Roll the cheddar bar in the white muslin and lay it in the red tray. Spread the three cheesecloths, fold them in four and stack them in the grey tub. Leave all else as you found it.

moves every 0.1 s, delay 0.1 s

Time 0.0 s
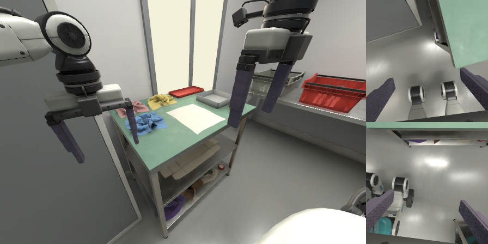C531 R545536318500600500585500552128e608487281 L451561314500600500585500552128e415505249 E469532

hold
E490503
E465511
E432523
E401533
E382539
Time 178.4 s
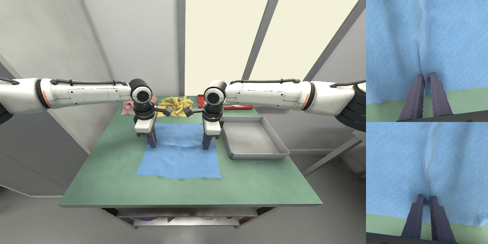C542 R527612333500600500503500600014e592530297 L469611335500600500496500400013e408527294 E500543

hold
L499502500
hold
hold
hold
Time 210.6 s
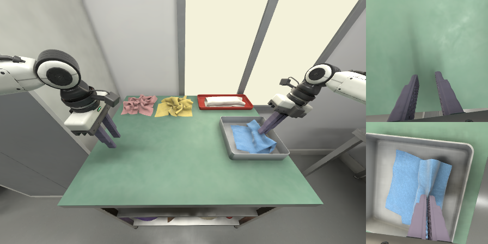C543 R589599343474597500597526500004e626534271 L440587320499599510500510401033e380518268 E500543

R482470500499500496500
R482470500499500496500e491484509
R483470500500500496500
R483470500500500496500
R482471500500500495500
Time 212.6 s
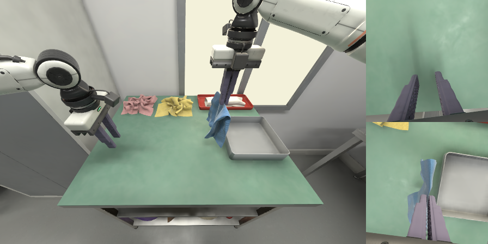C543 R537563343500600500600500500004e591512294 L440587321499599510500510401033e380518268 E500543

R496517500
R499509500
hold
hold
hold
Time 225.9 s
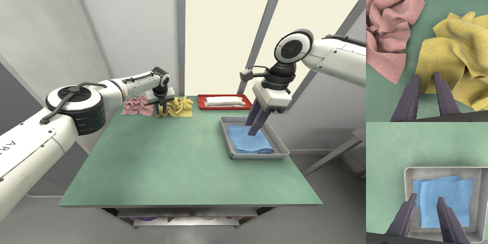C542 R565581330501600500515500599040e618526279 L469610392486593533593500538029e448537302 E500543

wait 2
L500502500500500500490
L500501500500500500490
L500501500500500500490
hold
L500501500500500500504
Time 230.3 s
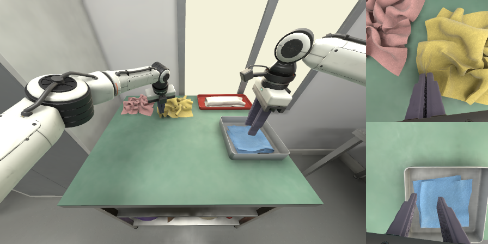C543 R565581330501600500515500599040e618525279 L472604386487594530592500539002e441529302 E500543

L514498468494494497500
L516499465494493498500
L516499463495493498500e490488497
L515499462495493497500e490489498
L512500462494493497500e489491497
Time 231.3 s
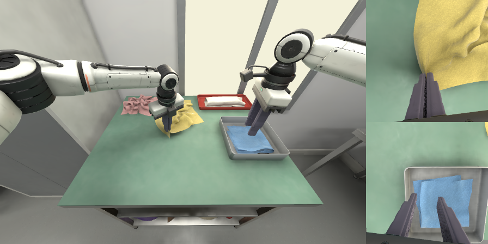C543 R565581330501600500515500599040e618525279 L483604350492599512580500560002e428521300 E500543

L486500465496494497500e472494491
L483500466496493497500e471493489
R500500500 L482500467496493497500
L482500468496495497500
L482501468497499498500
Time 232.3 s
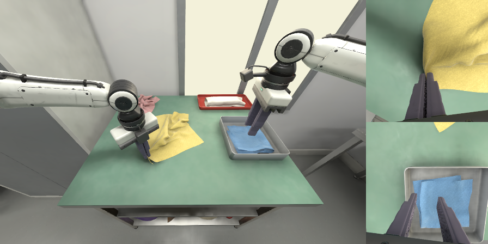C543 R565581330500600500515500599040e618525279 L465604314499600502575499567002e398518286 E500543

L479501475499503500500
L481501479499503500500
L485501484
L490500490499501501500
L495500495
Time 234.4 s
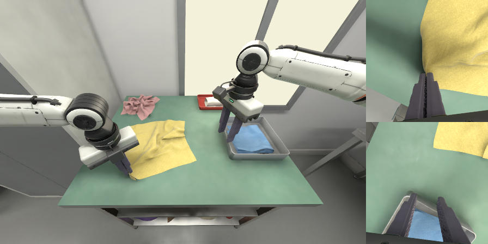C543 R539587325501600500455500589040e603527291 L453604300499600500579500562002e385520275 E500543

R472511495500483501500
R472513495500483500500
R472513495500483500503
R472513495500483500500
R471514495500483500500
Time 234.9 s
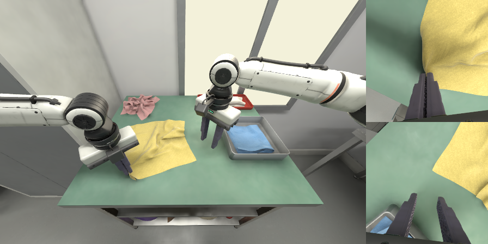C543 R525593323501600500431501572040e595529296 L453604300499600500579500562002e385519275 E500543

R467517494500483501500
R465520493500483501500
R474522495500485500500e477508507
R484523496500488500500 L500500500500500499500
R493522499
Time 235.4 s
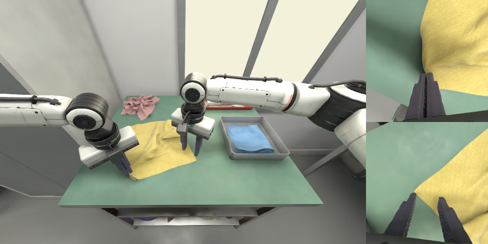C543 R509603320501600499412501547043e581534301 L454604300499600500579500562002e385520275 E500543

R498519500500498501500
R500513500
R501508500
hold
R500501500501500500497
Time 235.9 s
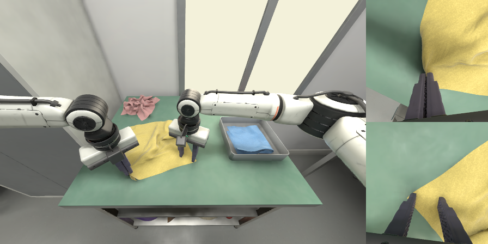C543 R507612319500600499409500541043e579539301 L453605300500600500579500562002e385520275 E500543

hold
hold
R500501500499501500509
hold
R500501500500500500500
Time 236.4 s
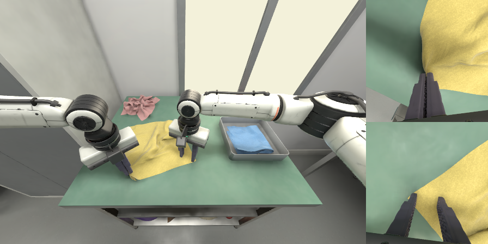C543 R507612319500600500409500542040e579539301 L453605300500600500579500562002e385520275 E500543

hold
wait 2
R501501500500500500490
R501501500500500500490
R500501500500500500490
hold
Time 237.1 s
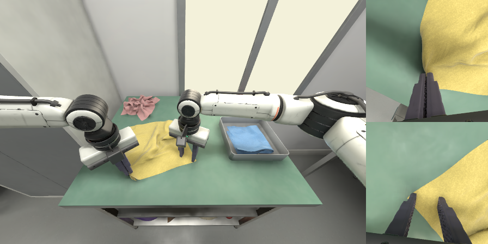C543 R507612320500600500409500542032e580539301 L454605300500600500579500562002e385520275 E500543

hold
R500501500500500500504
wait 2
R500501500500500500490
R500501500500500500490
R501501500500500500490
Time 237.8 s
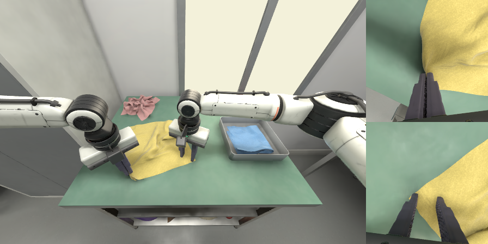C543 R507612320500600500409500542036e579539301 L453605300500600500579500562002e385520275 E500543

hold
R500501500500500500504
hold
R500501499500500500490
R500501499500500500490
R500501500500500500490
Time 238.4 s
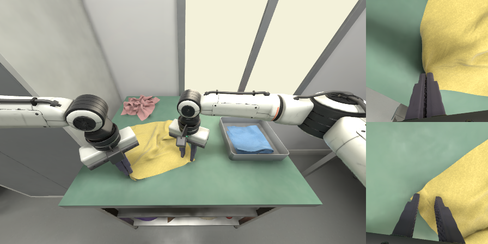C543 R507612319500600500409500542030e580539301 L453605300500600500579500562002e385520275 E500543

hold
hold
R500501499499500500504
hold
hold
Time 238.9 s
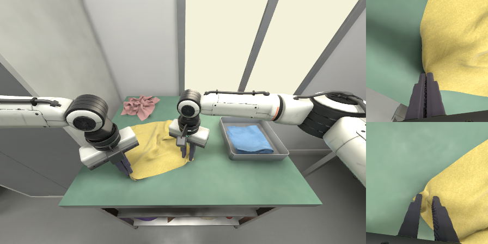C543 R507612319500600500409500542020e579539301 L454605300500600500579500562002e385520275 E500543

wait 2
R500501500500500500490
R500501500500500500490
R500501500500500500490
hold
R500501500500501500504
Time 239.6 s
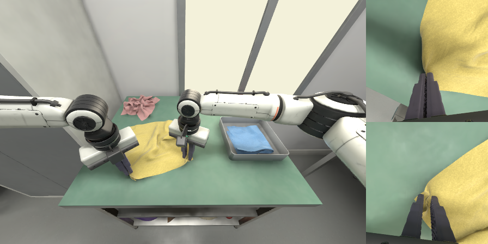C543 R507612320500600500409500541014e579539301 L454605300500600500579500562002e385520275 E500543

hold
R501501500500500500491
R501501499500500500491
R500501499500500500491
R500501500
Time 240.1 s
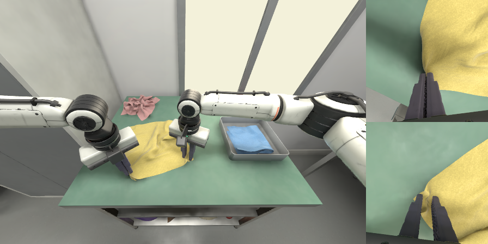C543 R507612320500600500409500542018e580539301 L454605300500600500579500562002e385520275 E500543

hold
R500501500500500500504
R501501500500500500495
hold
hold
R500501500500500500495
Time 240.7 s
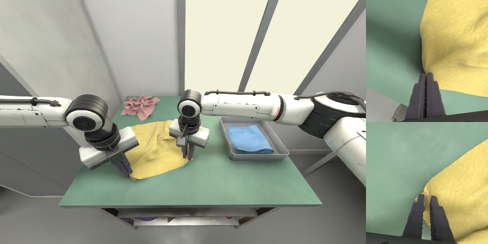C543 R507612320500600500409500542011e580539301 L454605300500600500579500562002e385520275 E500543

R500501500500500500495
hold
hold
hold
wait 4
R501496500500501500500 L501496504500501500500
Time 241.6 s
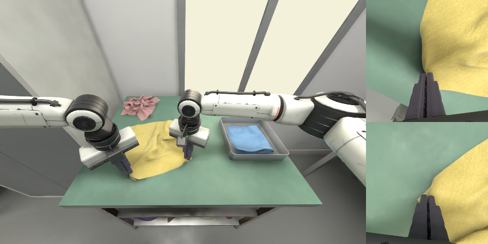C543 R507612320500600500409500542002e580539301 L454605300500600500579500562002e385520275 E500543

R503489501500503500500 L502490508
R505480504500504500500 L503484514500502501500
R507474506500505500500 L505480518500503501500
R509470507499507499500e504482499 L507475522500504500500e506495505
R509466509499507499500e504480498 L508472524500504500500e511488506
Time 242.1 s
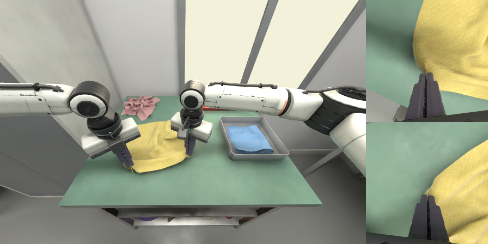C543 R510603321500600500412500548002e582534300 L455597307499600500581500559002e388517277 E500543

R509464510500507500500e504481498 L508471525500505500500e516484508
R510465511500508500500 L509471526500505500500
R511466513500508500500 L509472526500505500500
R511467515500507500500 L509472526501506500500
R511467516500507500500 L510472525501506500500
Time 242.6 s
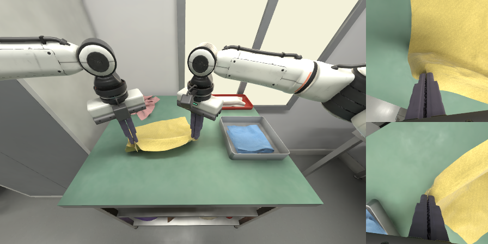C543 R515583328500600500420500560002e584524299 L460580321500600500586501551002e397509282 E500543

R511467517500508499500 L510472525500506500500
R511468518500508499500 L509471525500506500500
R510469519501507500500e494482498 L508471526501505500500
R509469520501504500500e492482498 L507471525501503500500
R507470520e488479497 L506471524
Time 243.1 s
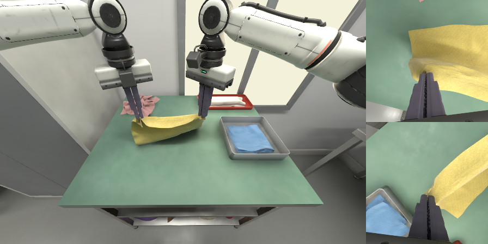C543 R520567336500600500428500570002e582517298 L464566333500600500591500542002e406506287 E500543

R505473520e486478496 L505474523
R504477518e486483497 L505477520
R503483514 L503482514
R503489509 L502488509
R501494505 L501494505
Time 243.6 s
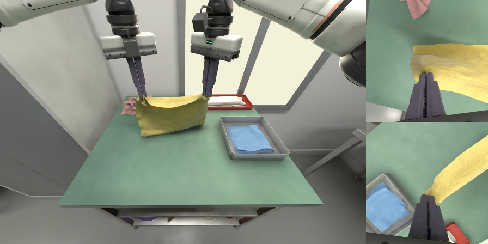C543 R523553347500600500429500570002e574507297 L467552345500600500591500541002e419501290 E500543

hold
R500500500500501500500
hold
hold
R500500500
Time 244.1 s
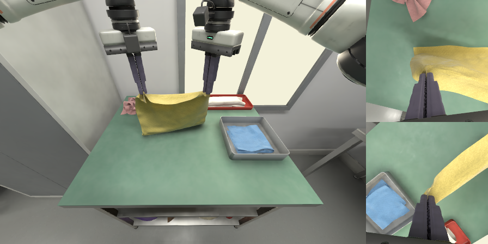C543 R524552347500600500429500571002e574507297 L467551346500600500591500541002e419501290 E500543

hold
hold
R500503497 L500504497
R500507492 L500508493
R500512486 L500513487
R500517481 L500518482e485502495
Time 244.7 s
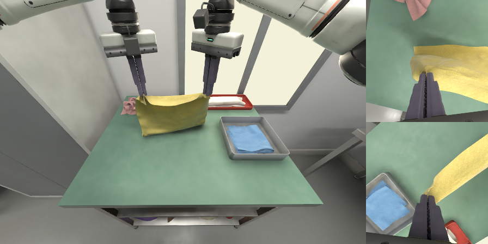C543 R524553346500600500429500571002e576508297 L467553344500600501591500541002e418501290 E500543

R500522477 L499523478
R500526475 L500526476
R500528474e520510497 L500528475499501500500
R500529475 L500529475
R500529476 L500530475
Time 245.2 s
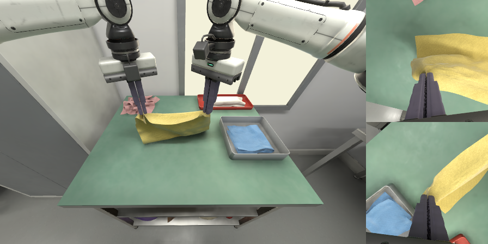C543 R524567332500600501429500571002e589514295 L467567331499600501591500541002e406506287 E500543

R500530476 L500530475
R500529476 L499530476e489507496
R500529476 L499529476
R500529475 L500529476
R500530475e508509498 L500530476
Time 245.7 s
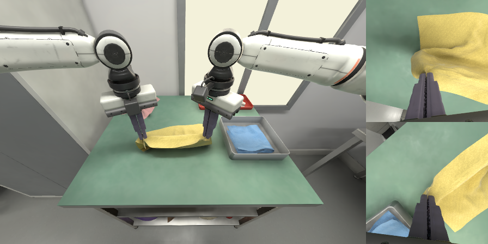C543 R524582320500600500429500571002e594520295 L467582319499600500591500541002e401509285 E500543

R501530476 L500530475
R500529476 L500529475
R500529475 L500529475
R500528475 L500528476
R500525477 L499526477
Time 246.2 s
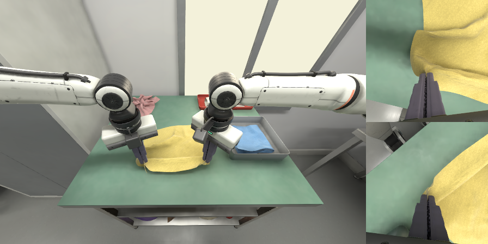C543 R524600305500600500429500571002e598528294 L467600304499600500591500541002e397517285 E500543

R500522479 L499522479e499506501
R500517483 L500516483
R500511488 L501511487
R500509493 L500509493
R500508497500500500511 L499508498500500500511
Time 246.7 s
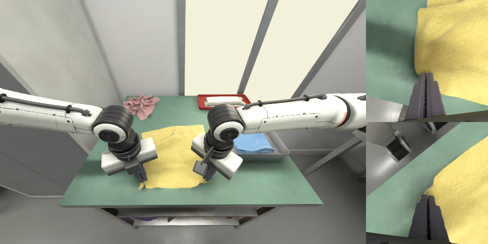C543 R524609296500600500429500571002e598532294 L467609295500600500591500541002e396519285 E500543

R500505500 L499506499
R501502500
hold
L499505500
hold
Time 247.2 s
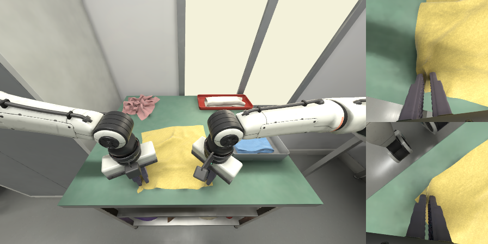C543 R524611295500600500429500571013e598534294 L467611294500600501591500541013e396520286 E500543

R500500501500500500513 L499501500500500500513
R501500499 L498501500
R503500497500500500516 L495501499500500500516
R504500495 L493501497
R505500495 L493501497
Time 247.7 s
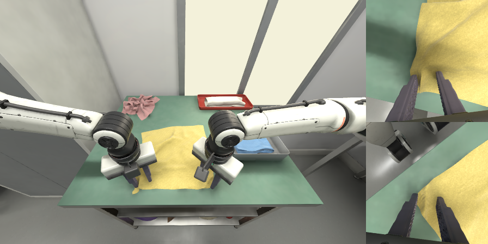C543 R525611295500600500429500571042e599534294 L466611294499600500591500541042e395521284 E500543

R505500495 L493501497
R505500495 L493501497
R503497496 L495498498
R501493499 L497494500
R500484500 L499484501
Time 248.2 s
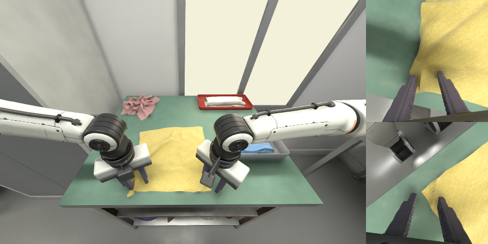C543 R527611292500600500429500571042e601533293 L463611292499600500591500541042e392521282 E500543

R500474501 L500474500
R504470505500505500500e503482496 L497470504500505500500
R508472510500511500500e508482493 L492471510500511500500
R507482508499510500500 L493481509499510500500
R503493503 L497493504
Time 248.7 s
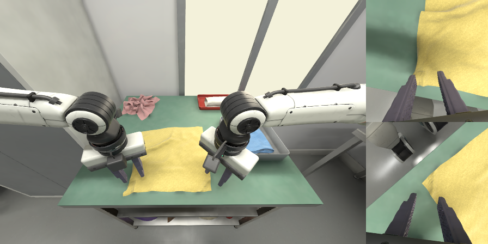C543 R529598294500600501435500576042e604526291 L461598295500600501594500533042e389516278 E500543

L499499501500501500500
hold
hold
R499500502500502500500 L500501504500502500500
R498500505500503500500 L500501508500505500500
